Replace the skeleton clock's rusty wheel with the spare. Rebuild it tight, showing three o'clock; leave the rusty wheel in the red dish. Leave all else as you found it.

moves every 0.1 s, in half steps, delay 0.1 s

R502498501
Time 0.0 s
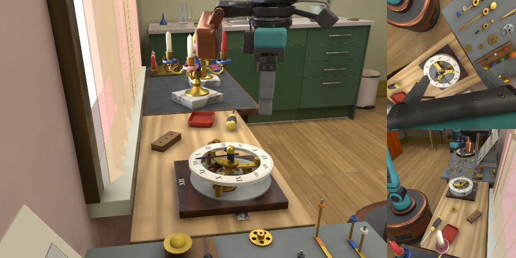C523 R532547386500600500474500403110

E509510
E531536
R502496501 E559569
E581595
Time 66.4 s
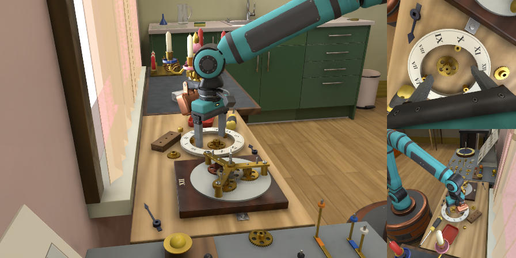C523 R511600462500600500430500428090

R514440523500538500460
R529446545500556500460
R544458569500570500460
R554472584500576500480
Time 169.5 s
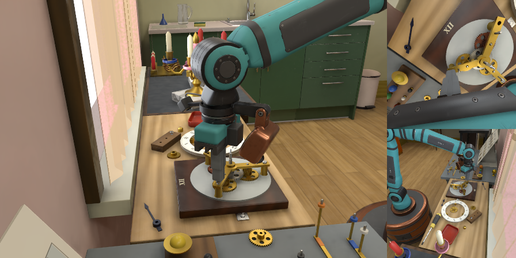C523 R511588389500600500557500582000

R501496501499626501500
R502498501500624500500
R502498501500624500500
R504498501500624500500
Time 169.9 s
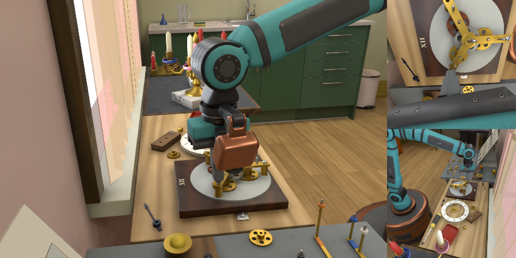C523 R511588389500600500600500509000

R504496500500626500500
R502496502500624500500
R501498502500624500500
R501498502500624500500
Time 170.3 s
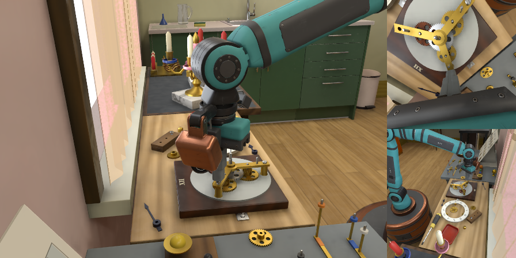C523 R511588389500600500577500436000

R503498500501626501500
R502496501502626501500
R502496501500624500500
R502498500500624500500
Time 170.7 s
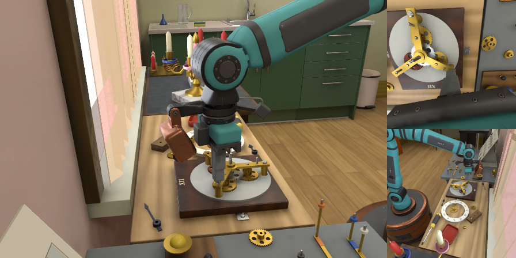C523 R511588389500600500510500400000

R502498502500624500500
R502498502500624500500
R503496501500624500500
R503498501500626500500
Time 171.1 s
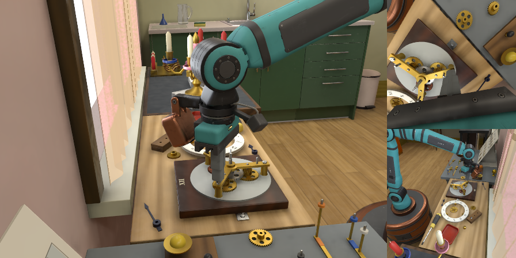C523 R511588389500600500445500416000

R503498500500626500500
R502498501500626500500
R502496501500624500500
R502498502500616500500
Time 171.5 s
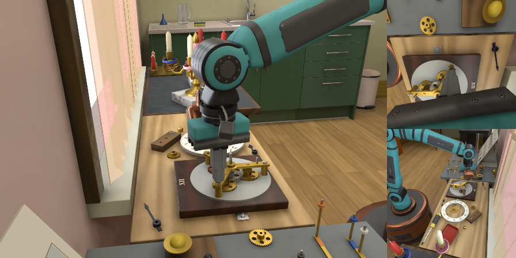C523 R511589389500600499402500479000

R502506502500582500500
R502514502500534500500
R502512501502468499500
R503508501502416499500
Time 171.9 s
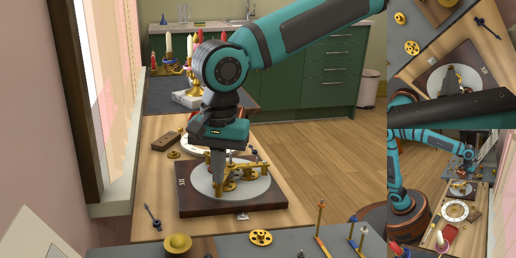C523 R511589389499600500406500533000

R502508499499384498500
R502508500500374498500
R502508500500372500500
R502508501499372502500
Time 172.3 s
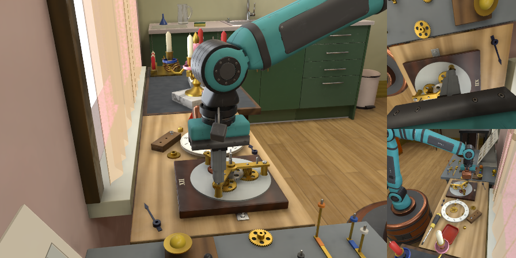C523 R511589389501600500406501466000

R502508501499372502500
R502508501500374500500
R501508501500374500500
R500508500500372500500
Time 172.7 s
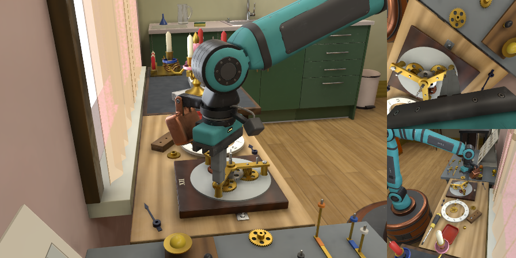C523 R511589389500600500457501410000

R500508500498372501500
R500508500498372500500
R500508500498372500500
R500508500500372502500
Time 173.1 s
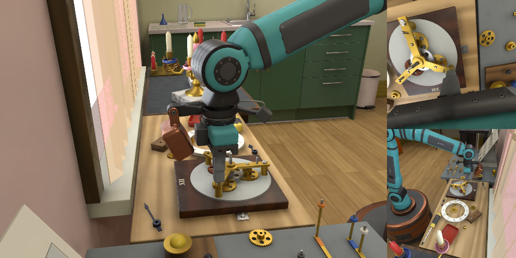C523 R511589389500600500524500403000

R500508500499372502500
R500508500499374502500
R500508500499374499500
R500508500499372498500
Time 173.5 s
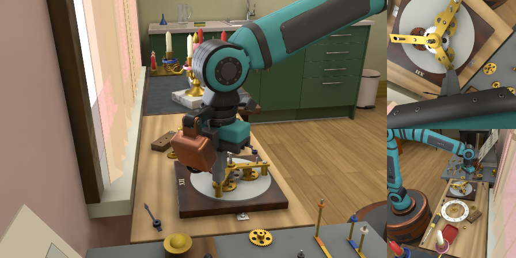C523 R511589389500600500590500456000

R500508500500372500500
R500508498498372500500
R500508498498374500500
R500508498498372500500
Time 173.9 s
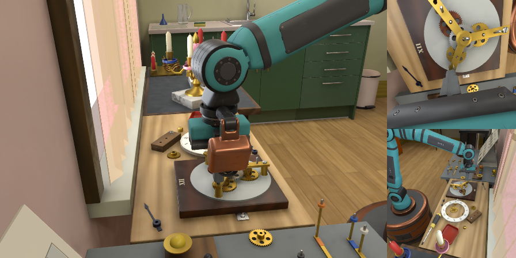C523 R511589389500600500595500532000

R501508498500372500500
R501508498499372502500
R501508499500374500500
R502508499500380500500
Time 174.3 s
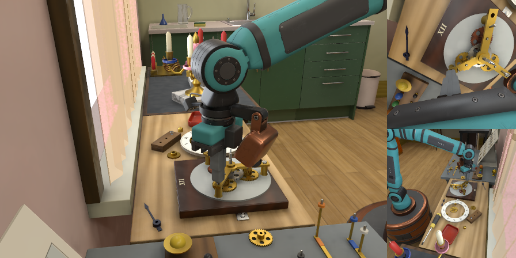C523 R511589389500600500545500589000

R502508499500416500500
hold
R502508500498486500500
hold
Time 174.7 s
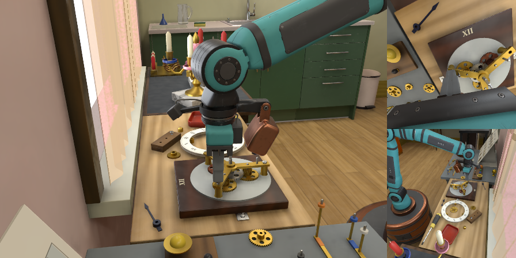C523 R511589389500600500502500600000

R502508500500498500500
hold
hold
R502498498
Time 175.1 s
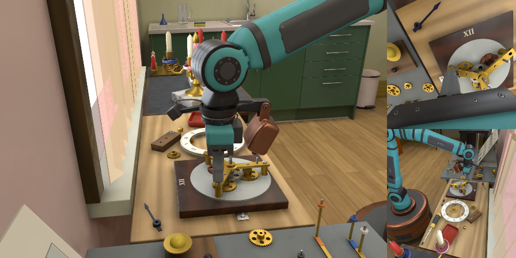C523 R511589389500600500501500600000

R502490498500506500500
R502490500498544500500
R504490502498586500500
R504494502500616500500
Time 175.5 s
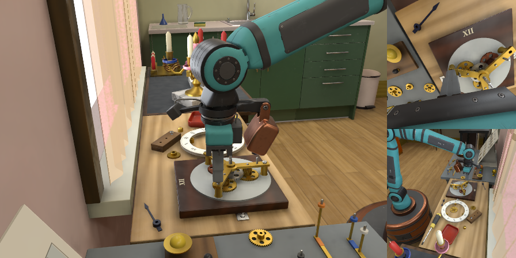C523 R511588389500600500515500599000

R502496501500626500500
R502498499500630500500
R501498502498630501500
R501498501500630500500
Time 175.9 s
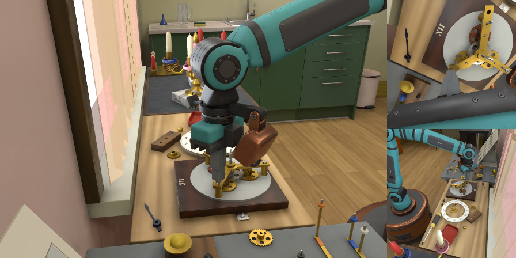C523 R511588389500600500580500560000

R502496501500622500500
R502496501500584500500
R502496500500542502500
hold
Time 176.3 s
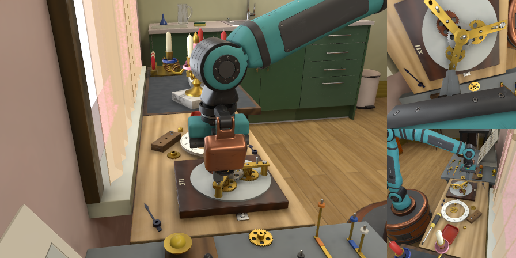C523 R511588389500600500600500498000

hold
R502498502
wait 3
R504496504
hold
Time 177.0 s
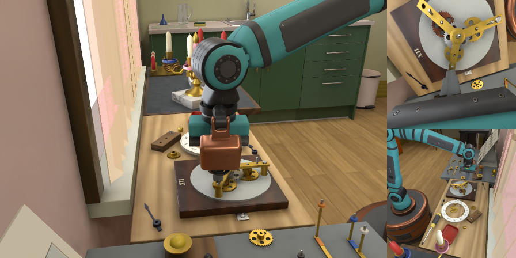C523 R511588389500600500600500496000

hold
hold
hold
R502498500500500500516
hold
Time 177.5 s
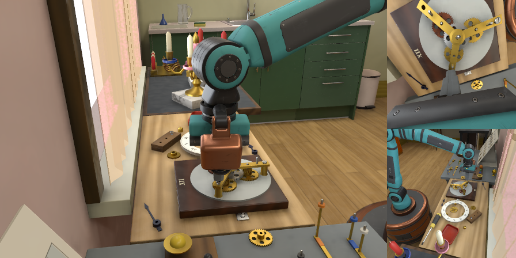C523 R511588389500600500600500496000

hold
hold
R502502502
R502510502
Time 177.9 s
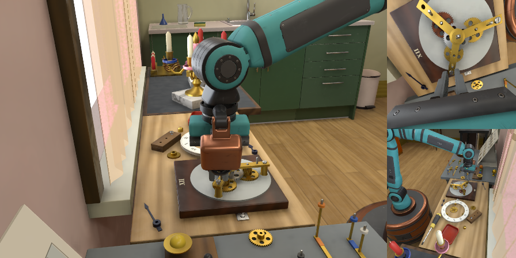C523 R511588389500600500600500496016

R502512502
hold
R502500500
hold
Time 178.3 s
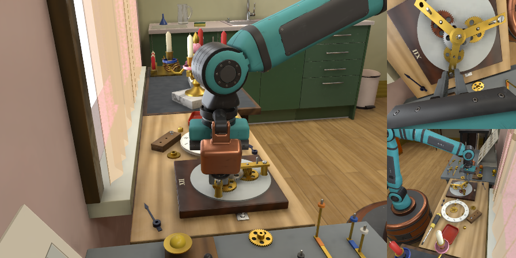C523 R511590389500600500600500496016

hold
hold
R502498502500500500484
hold
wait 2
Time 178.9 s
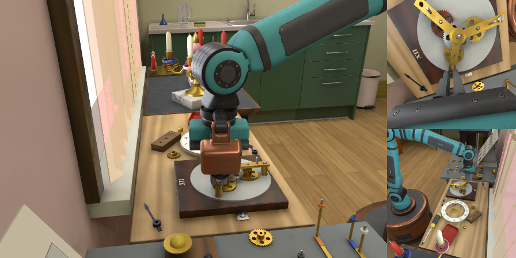C523 R511590389500600500600500496009

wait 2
R502486502
R502472502
R502460502
R500454504
R491460524500504500500
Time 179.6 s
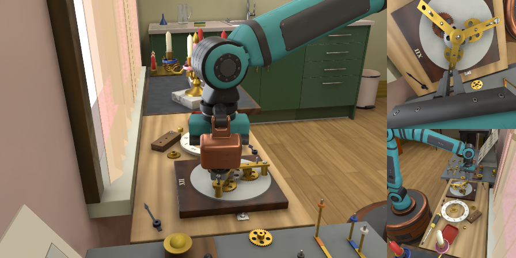C523 R511586389500600500600500496009

R480466549500508500500
R468480580500514500500
R460488599500516500500
R455494612500518500500
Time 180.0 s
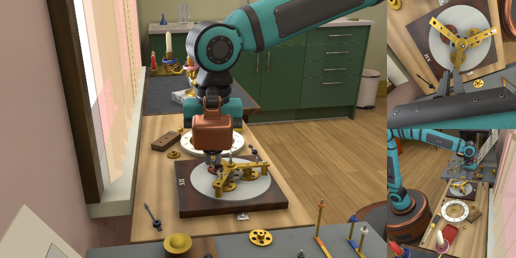C523 R508581396500600500600500492009

R455496616500518500500
R454496616502518502500
R453498616502518502500
R452498616502520502500
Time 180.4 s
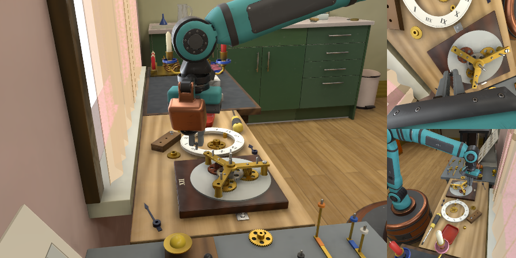C523 R498581419500600499598500479009

R453496615500520500500
R454498616500518500500
R453498616500518500500
R453500614503518501500
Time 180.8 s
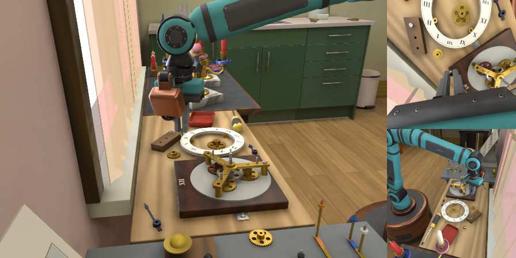C523 R490581437500600499595499469009

R455506612503518501500
R461520597503516501500
R467532581500516500500
R477544556500512500500
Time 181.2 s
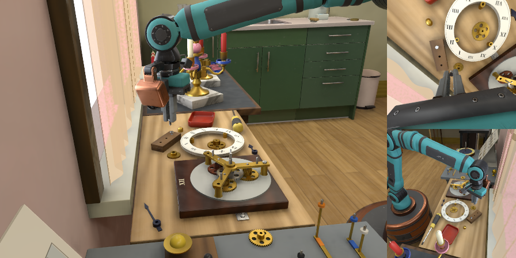C523 R481583459500600500591500458009

R486546536500510500500
R495542516501506502500
R499530507501506502500
R502516504
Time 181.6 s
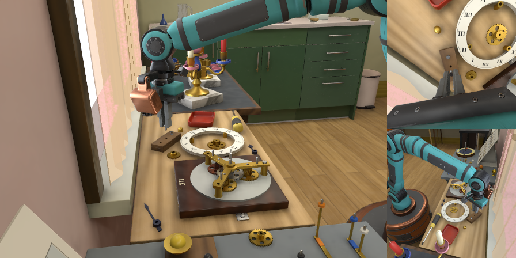C523 R478591465500600500588500452009

hold
hold
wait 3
R501496497
hold
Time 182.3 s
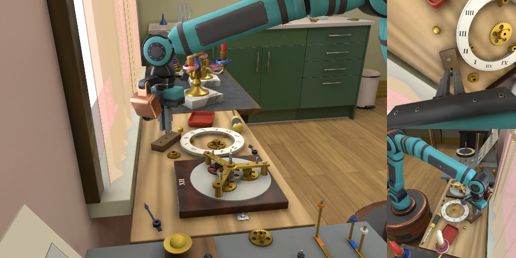C523 R478593465500600500587500451009

hold
hold
R503508501
R503518501
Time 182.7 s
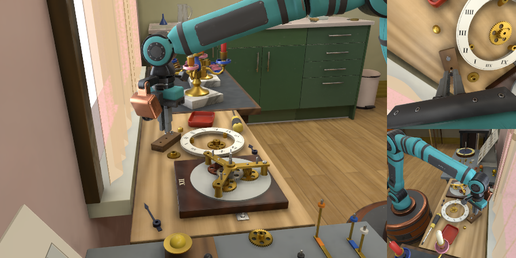C523 R478593465500600500587500451009

R503522501
R501518502
R503514501
R503512501
